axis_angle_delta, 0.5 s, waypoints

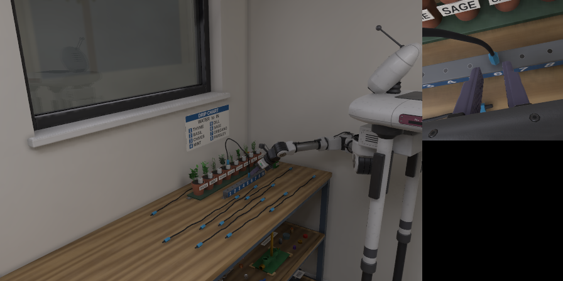R 835 69 934, 69 16 -71, 24 -97 1, 26. Base. Camera -434 1386 1660, 75 -60 -28, -63 -77 -3

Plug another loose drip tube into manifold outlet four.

position: -6.6 2.3 4.4; rotation: -0.29 0.67 0.68 24.5; gripper: 2.9
base: 0.0 0.0 0.0
